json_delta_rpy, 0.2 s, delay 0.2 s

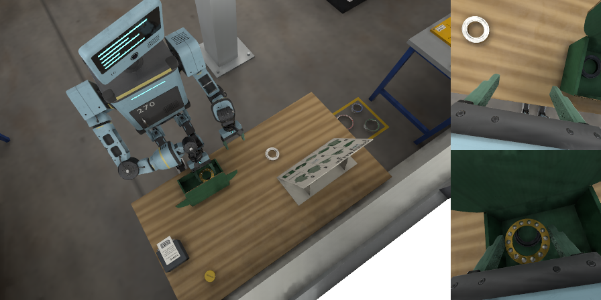R 466 30 107, 61 -2 -79, -3 -100 -1, 78. L 406 253 144, 36 -1 -93, -3 -100 -1, 92. Base. Camera 899 -9 1435, -35 14 -93, 53 84 -7

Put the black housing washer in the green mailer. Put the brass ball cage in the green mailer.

{"right": {"position": {"x": 9.6, "y": 0.6, "z": -28.6}, "grip": 0.61}}
